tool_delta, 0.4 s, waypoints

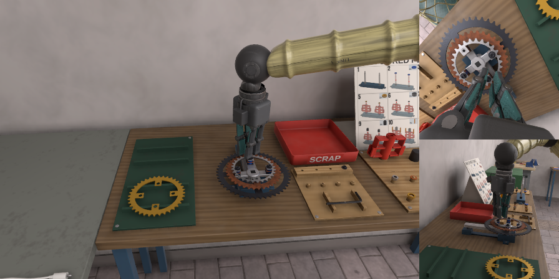R 97 446 639, 0 100 0, -65 0 76, 15. Camera 558, -1 55 84, 100 2 0

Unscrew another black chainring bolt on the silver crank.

R506502500500500512500
